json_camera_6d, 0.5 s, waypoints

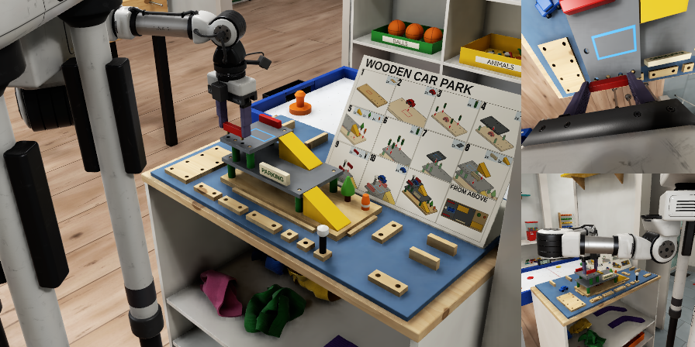R -58 -105 1410, 5 87 49, 69 33 -64, 66. Base. Camera 757, -4 -87 -49
{"arm": {"position": [-0.058, -0.105, 1.410], "rotation": [0.721, -0.370, 0.586, 0.691, 0.329, -0.643], "gripper": 0.066}, "base": [0.000, 0.000, 0.000]}

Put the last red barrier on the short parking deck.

{"arm": {"position": [-0.057, -0.095, 1.415], "rotation": [0.721, -0.365, 0.589, 0.691, 0.325, -0.646], "gripper": 0.065}, "base": [0.000, 0.000, 0.000]}
